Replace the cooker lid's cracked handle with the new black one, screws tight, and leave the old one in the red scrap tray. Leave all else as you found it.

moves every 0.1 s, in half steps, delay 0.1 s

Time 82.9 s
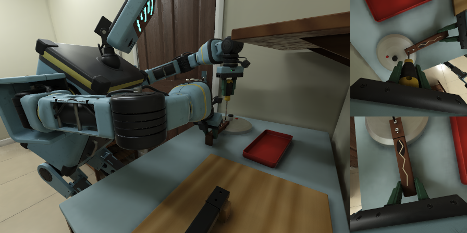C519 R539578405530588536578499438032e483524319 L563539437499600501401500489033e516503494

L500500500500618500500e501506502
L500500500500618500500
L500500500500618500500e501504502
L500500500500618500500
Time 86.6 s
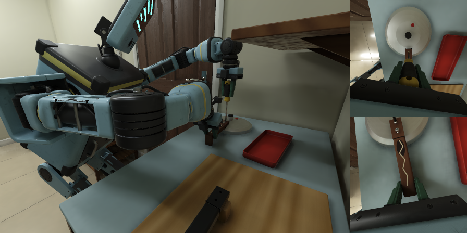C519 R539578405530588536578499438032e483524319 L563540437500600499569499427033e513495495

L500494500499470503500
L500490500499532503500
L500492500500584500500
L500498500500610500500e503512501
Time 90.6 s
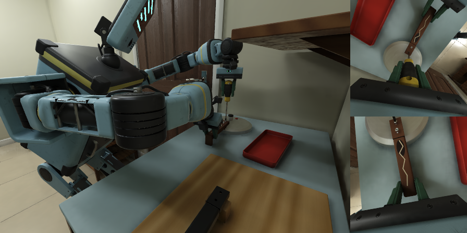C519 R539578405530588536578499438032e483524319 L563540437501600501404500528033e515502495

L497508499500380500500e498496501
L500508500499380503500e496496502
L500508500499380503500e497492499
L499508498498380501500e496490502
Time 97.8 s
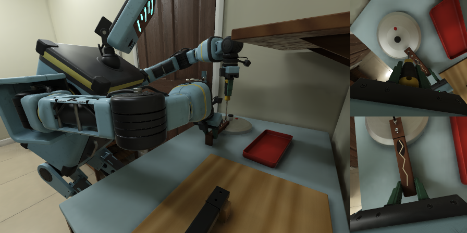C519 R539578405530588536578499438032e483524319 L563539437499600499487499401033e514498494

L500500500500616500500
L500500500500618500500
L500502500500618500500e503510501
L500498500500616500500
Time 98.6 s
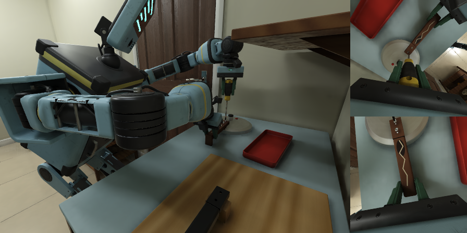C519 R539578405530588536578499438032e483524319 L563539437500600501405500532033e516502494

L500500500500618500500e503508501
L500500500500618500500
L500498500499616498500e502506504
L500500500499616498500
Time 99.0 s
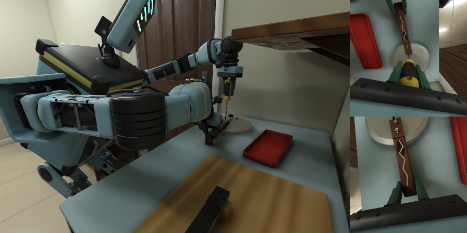C519 R539578405530588536578499438032e483524319 L563539437501600500466500594033e516504495

L499500498500618500500e501506502
L500502500500610500500
L500508500500568500500
L500516500500524500500
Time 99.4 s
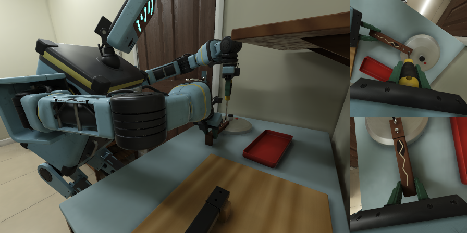C519 R539578405530588536578499438032e483524319 L563539437502600499549500587033e516506495

L500512500
hold
hold
L500508500501450502500e498498501
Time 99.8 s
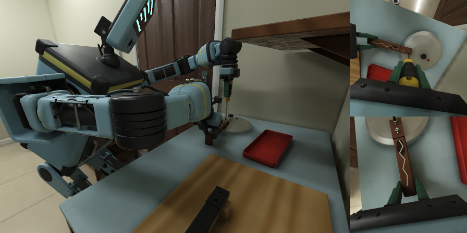C519 R538578405530588536578499438032e483524319 L563540437502600499558500581033e517507496

L500508500501402502500e497492499
L500508500500382500500e499492498
L500508500500380500500e499494498
L500508500499380503500e499496498
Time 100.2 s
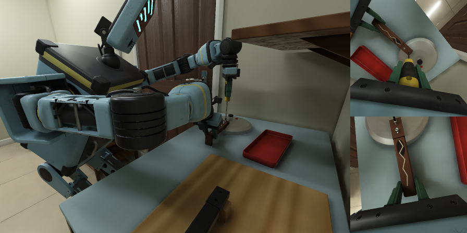C519 R538578405530588536578499438032e483524319 L563540437502600500505500600033e516505495

L500508500499380503500e499496498
L500508500501380502500e497496499
L500510500501380502500e497496499
L500510500499380503500e497492499
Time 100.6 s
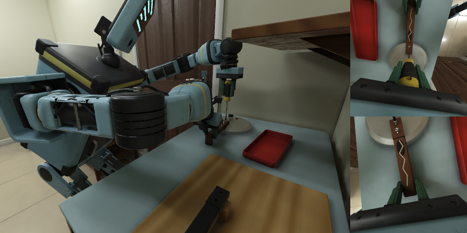C519 R539578405530588536578499438032e483524319 L563540437501600501425501567033e516503495

L500510500498382501500
L499510498500382500500
L499510498501380502500
L499510498499380503500e497492499
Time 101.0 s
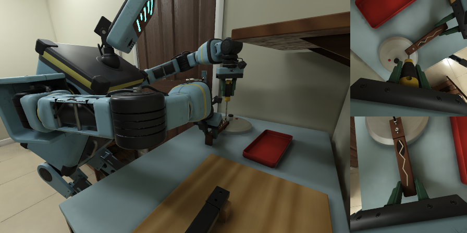C519 R538578405530588536578499438032e483524319 L563540437501600501401501485033e515502495

L500510500498380501500e496488502
L499510498498380501500e497494504
L499510498498380501500e497494504
L500510500498380501500e497494504
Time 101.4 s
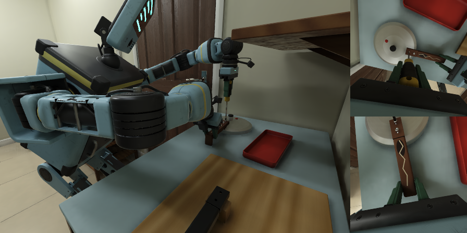C519 R538578405530588536578499438032e483524319 L563540437500600500449500414033e515499495

L502510499498380501500e498492501
L502510499498380501500e498492501
L501510497500380500500e496492502
L500510500500380500500e495488503
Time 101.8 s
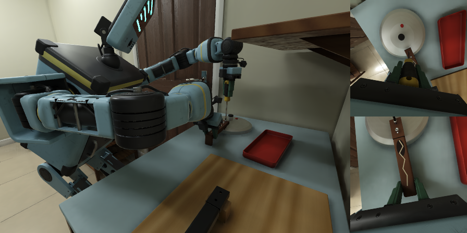C519 R538578405530588536578499438032e483524319 L563540437499600499535499406033e514497495

L502508499498388501500
L500500500498430501500
L500492500500482500500
L500492500500542500500
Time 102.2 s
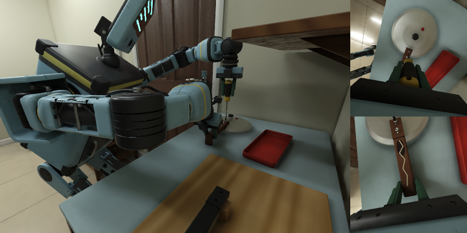C519 R539578405530588536578499438032e483524319 L563540437500600498588499453033e513495495

L500494500500592500500e504508498
L500500500500612500500
L500500500500616500500e505510497
L500500500500618500500
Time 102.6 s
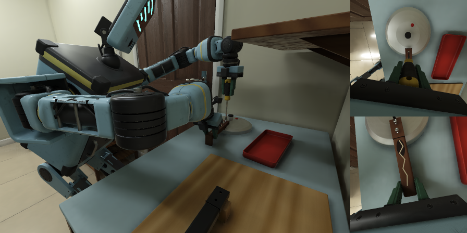C519 R539578405530588536578499438032e483524319 L563539437500600499551499414033e513496495

L500498500500618500500
L500500500501616502500e504510496
L501500502500616500500
L500500500500618500500e502506499
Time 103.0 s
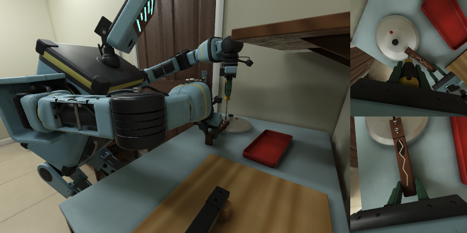C519 R539578405530588536578499438032e483524319 L563539437499600500466499406033e514499494

L500500500500618500500
L500498500500618500500
L500500500500618500500e503508501
L500500500500616500500
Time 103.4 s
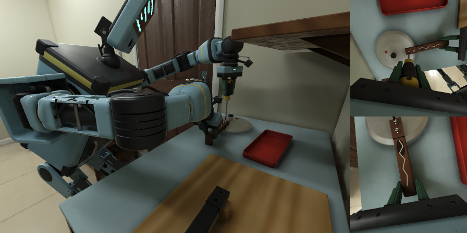C519 R539578405530588536578499438032e483524319 L563539437499600500405499468033e515501494

L500498500500616500500e501506502
L500500500500618500500
L500500500500618500500e500508504
L500500500500618500500
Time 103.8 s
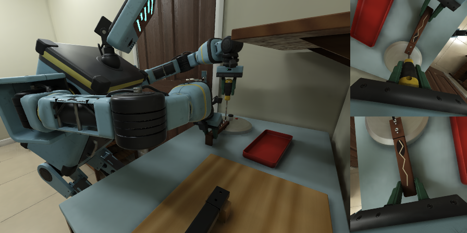C519 R539578405530588536578499438032e483524319 L563539437500600501415500553033e516503494

L500498500499618498500e503502501
L500500500500616500500
L499500498500616500500
L499500498500618500500e503510501
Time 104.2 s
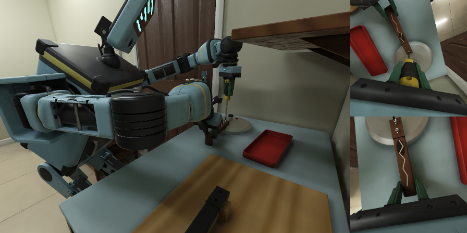C519 R539578405530588536578499438032e483524319 L563539437501600500476500597033e516504495

L500502500500610500500
L500508500500568500500
L500516500500524500500
L500512500
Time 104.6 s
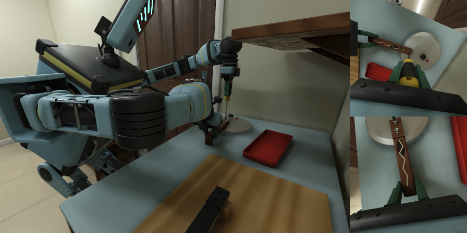C519 R539578405530588536578499438032e483524319 L563540437501600499556500583033e517507495

hold
hold
L502510499499452503500e498496501
L502510499498404501500e498492501
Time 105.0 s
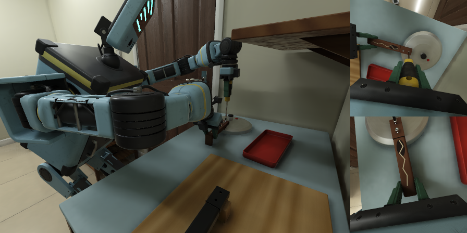C519 R538578405530588536578499438032e483524319 L563540437502600499558499581033e517507495

L500510500500386500500e498494501
L500510500500384500500e501496497
L500510500499384503500e499494498
L500510500499384503500
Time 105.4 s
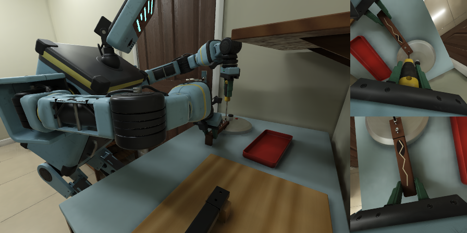C519 R538578405530588536578499438032e483524319 L563540437502600500485500599033e516505495

L500510500501382502500
L500510500501382502500e499498498
L500510500499384503500e499494498
L500510500498384501500e498494501
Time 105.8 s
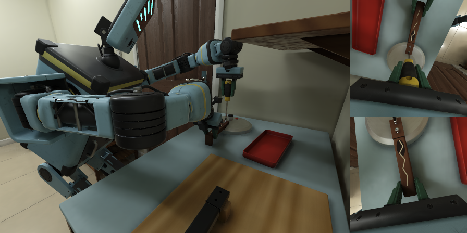C519 R538578405530588536578499438032e483524319 L563540437501600501415500553033e516503495

L499510498500384500500e499494498
L499510498501384502500e497494499
L499510498499384503500e498496501
L500510500498382501500e499498503
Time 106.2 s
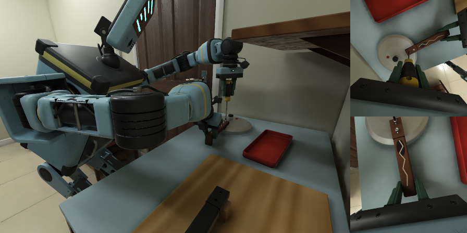C519 R538578405530588536578499438032e483524319 L563540437500600501405501470033e515501494

L500510500498382501500e497496504
L500510500498384501500e497494504
L501510497498384501500e497494504
L501510497498384501500e498492501
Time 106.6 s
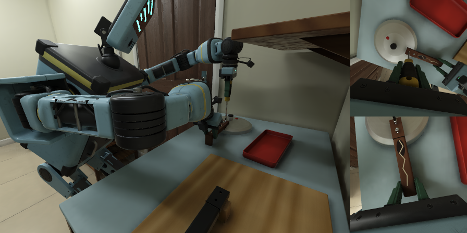C519 R538578405530588536578499438032e483524319 L563540437500600500461500408033e515499495

L501510497498384501500e497496504
L502510499498382501500e496492504
L502510499498382501500
L502510499500384500500
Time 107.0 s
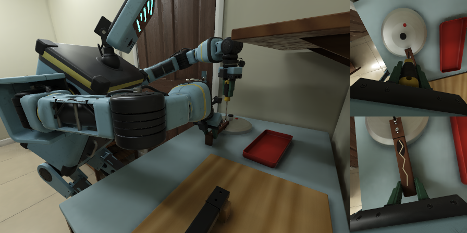C519 R538578405530588536578499438032e483524319 L563540437499600499544500410033e514497495

L500510500500384500500e495490503
L500510500500384500500e493486504
L500510500500384500500e495490503
L503510501500390500500e496490500
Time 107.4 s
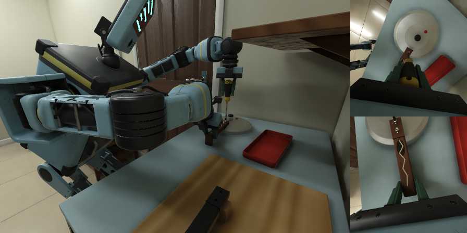C519 R538578405530588536578499438032e483524319 L563540437500600498597499475033e512494495

L503510501500430500500e497494499
L501510502500474500500
hold
hold
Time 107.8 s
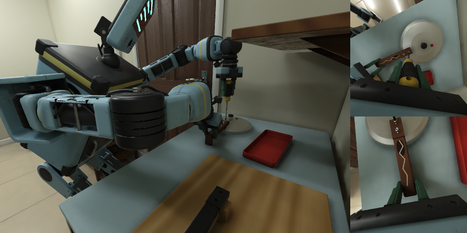C519 R538578405530588536578499438032e483524319 L563540437501600498597499526033e512492495

R502500499500500500515 L502494499
R500500500500500500512 L498476501
R500500500 L482460509500508500500
L461460520500520500500
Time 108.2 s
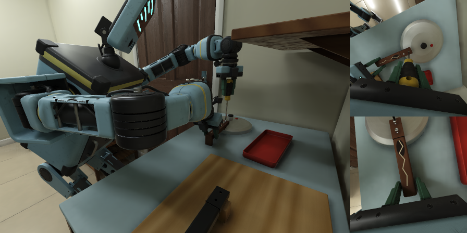C519 R539578405530588536578499438044e483524319 L563538437501600498596500526033e511492495

L439474530500532500500
R500498500 L423490538501540502500e469492572
R495484494 L416498542499544503500e467496572
R487468484497502504500 L413498541499546503500e473516572
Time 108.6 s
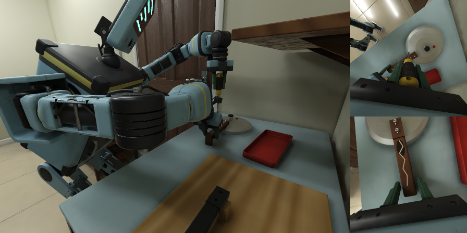C519 R539578405530588536578499438044e483524319 L551532443501600498600499504033e506489506

R486452467496508509500 L413498541501544502500e479530566
R489446452491512513500 L418498541501542502500e476524559
R499462440487516518500 L429498533500538504500
R510482430483518520500 L442498527500530504500
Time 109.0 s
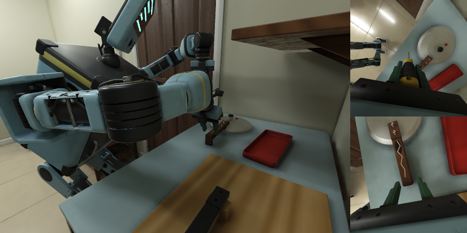C519 R536569398526591532575501434044e481518316 L532532452500600498596499471033e500493521

R518492424482520522500 L459500521501522502500e490520525
R518492424482522522500e498478505 L473500513500514500500e496518515
R516494425482522522500e499478507 L487500506e501512506
R513498428481520521500 L496498502501502502500
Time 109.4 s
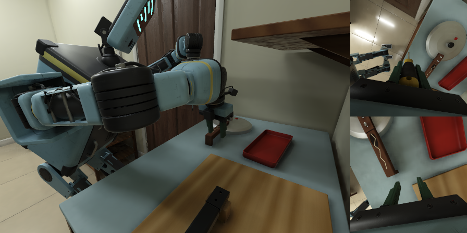C519 R539566382515597517564504423044e480513316 L523532456499600498589500455033e498497527

R510502435484518517500
R505506444486516512500
R502506459488512508500 L500500500
R501504475492508506500
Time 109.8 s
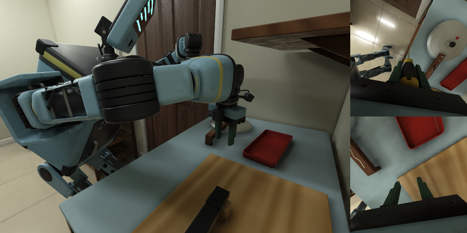C519 R541566368503600504552502414044e480511317 L522532457498600499589501454033e498497527

R501502488
R501500497
hold
hold
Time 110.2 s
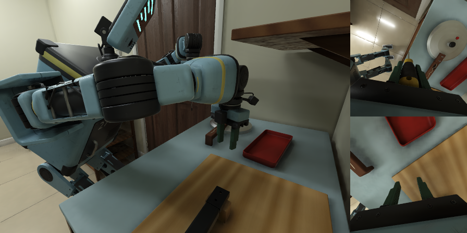C519 R541566365500600501549500413044e480511317 L522532457498600499589501454033e498497527

B500501504
B502503515
B504506532
B506509547
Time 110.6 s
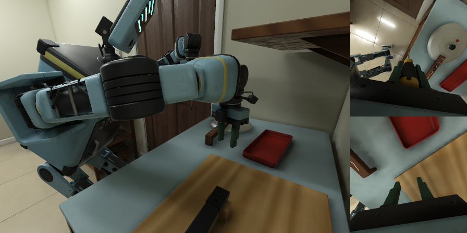C519 R543566369501600501551500414044e483511319 L522532461499600499590501457033e496497529

R502500504498500501500 B508511559
R501500502 B509512566
B509512568
B508511564
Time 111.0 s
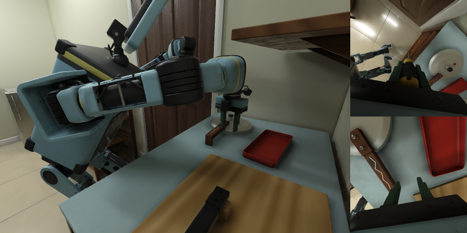C519 R553566396500600500564500423044e503511338 L518532482499600499596501471033e481497547

B507510557
B506508546
R499500498 B504505531
B502502514
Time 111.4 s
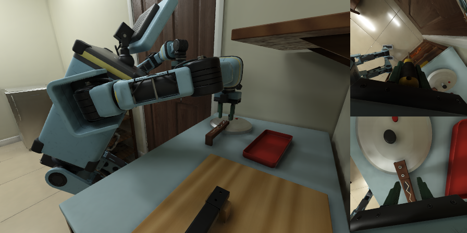C519 R560566428500600500577500436044e520511360 L509532507499600498599501489033e462497562

hold
hold
hold
hold
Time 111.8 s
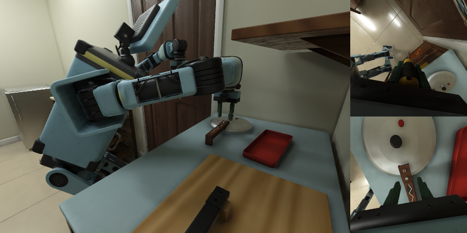C519 R560566430500600500578500437044e522511363 L508532508499600498600501491033e459497564

R500500500500500500476
hold
hold
hold
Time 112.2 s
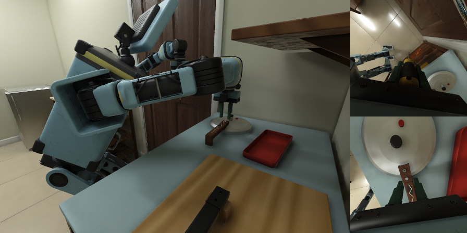C519 R560566430500600500578500437021e522511363 L508532508499600498600501491033e459497564

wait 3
R499508503
R496518506500498500500
R495522507
R495522507
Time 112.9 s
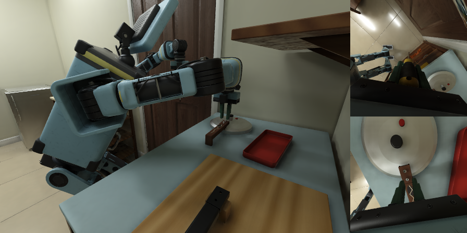C519 R560568431500600500578500438020e522512364 L508532508499600498600501491033e459497564

R497520504
R499514503
R500510500
R500510500
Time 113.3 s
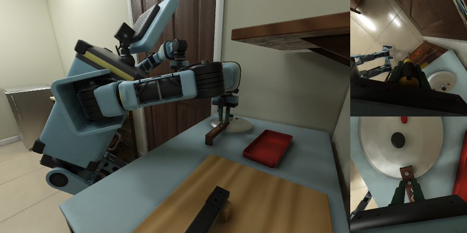C519 R559572432500600500579500438020e523514364 L508532508499600498600501491033e459497564

R500508500
hold
hold
hold
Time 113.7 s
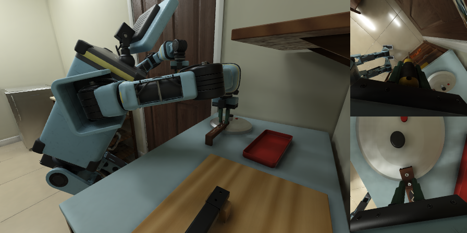C519 R559574432500600500578500438020e523514364 L508532508499600498600501491033e459497564

hold
hold
R502500499
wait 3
R499500498500498500480
hold
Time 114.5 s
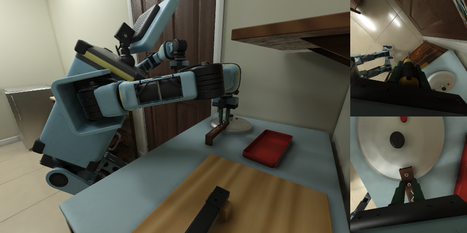C519 R559574432500600500579500438020e523514364 L508532508499600498600501491033e459497564

R500500500500500500500
hold
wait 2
R500492500
R500484500
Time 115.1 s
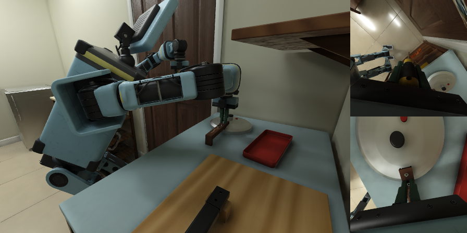C519 R559574431500600500579500438008e523514364 L508532508499600498600501491033e459497564

R500480500
R500480500
R500480500
R498482501
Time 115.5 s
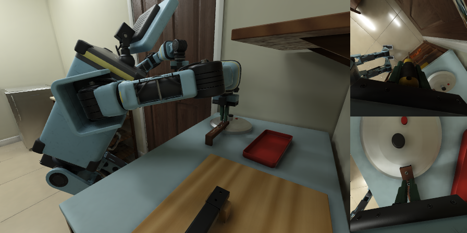C519 R559570431500600500579500438008e522513364 L508532508499600498600501491033e459497564

hold
hold
hold
R493498481
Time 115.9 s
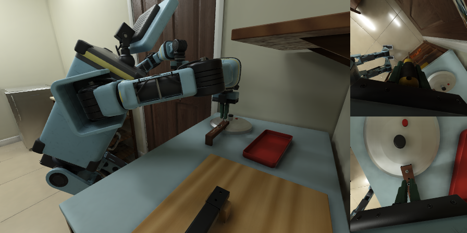C519 R559568432500600500579500438008e522512364 L508532508499600498600501491033e459497564

R482494460
R470488436
R462488420
R457488410499502503500
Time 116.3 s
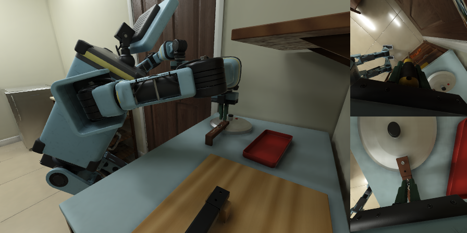C519 R555566424501600500579500439008e521511355 L508532508499600498600501491033e459497564

R453488405e464492402
R452490403e457490405
R450492404
R450496404
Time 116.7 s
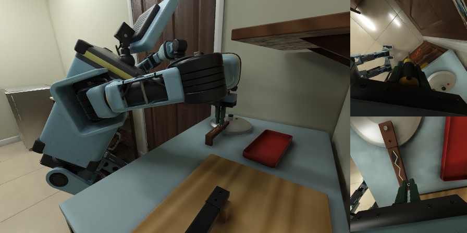C519 R547564406500600500578500438008e513509334 L508532508499600498600501491033e459497564

R450496404
R447498403
R447498403
R449498403e419518422
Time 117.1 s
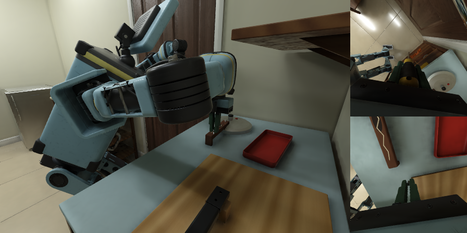C519 R534563383500600500578500438008e500512314 L508532508499600498600501491033e459498564

R449498403e412522428
R448500405e406526433
R448500405
R450498404
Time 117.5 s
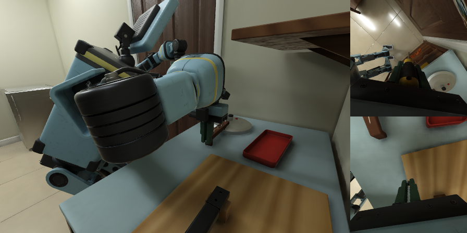C519 R523563362500600500578500438008e481517298 L508532508499600498600501491033e459498564

R452498403
R461498399500502500500
R473500397
R495500395
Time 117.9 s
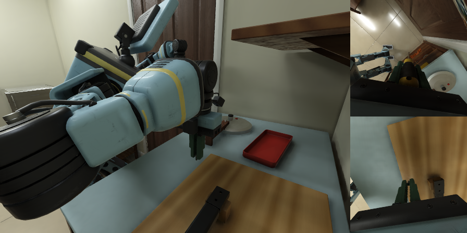C519 R513563344500600500578500438008e458526289 L508532508499600498600501491033e459498564

R513500395
R522502406
R526502422498500501500
R521500443
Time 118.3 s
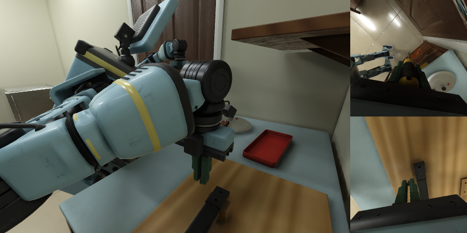C519 R513563319500600501578501437008e447530287 L508532508499600498600501491033e459498564

R515500463
R509500482
hold
hold
